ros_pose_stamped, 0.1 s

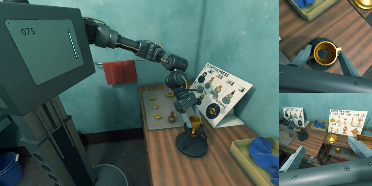R 488 -464 527, 62 63 -47, 74 -67 7, 110. L 603 175 162, 45 -28 -85, -53 -85 0, 70. Base. Camera 534 -342 586, -30 83 -48, 95 30 -8
right_pose: {position: {x: 0.4880, y: -0.4644, z: 0.5270}, orientation: {x: -0.776, y: -0.366, z: -0.482, w: 0.179}}
right_gripper: {position: 0.1100}
left_pose: {position: {x: 0.6034, y: 0.1748, z: 0.1624}, orientation: {x: 0.924, y: -0.265, z: 0.266, w: 0.077}}
left_gripper: {position: 0.0702}
base: {forward: 0.0000, left: 0.0000, turn_left: 0.000}

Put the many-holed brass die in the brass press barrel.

right_pose: {position: {x: 0.4879, y: -0.4644, z: 0.5269}, orientation: {x: -0.776, y: -0.366, z: -0.482, w: 0.179}}
left_pose: {position: {x: 0.6017, y: 0.1768, z: 0.1852}, orientation: {x: 0.925, y: -0.261, z: 0.267, w: 0.076}}
base: {forward: 0.0002, left: 0.0000, turn_left: 0.000}
